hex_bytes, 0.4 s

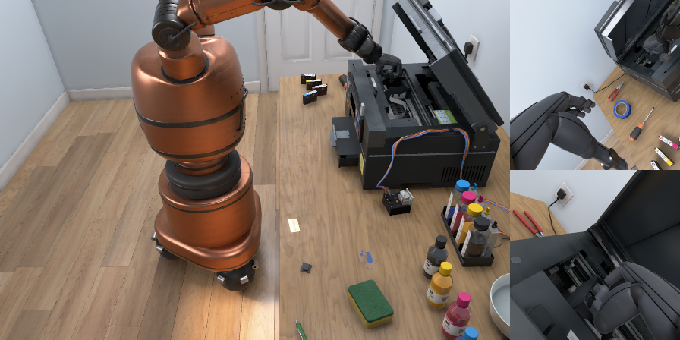R 399 676 1302, 20 98 1, 98 -20 6, 0, tips 18 37 68, 14 40 105, 5 36 62, -8 34 56. L 186 428 1577, 0 100 0, -100 0 4, 81, tips 13 10 103, 18 -89 104, 3 -89 105, -11 -90 102. Camera 855, -4 61 79, 100 7 0

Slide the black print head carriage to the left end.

96B8367AB800800800FFF800800800800800800800800800800800800800800800800800800000800800800800800800800800800800800800
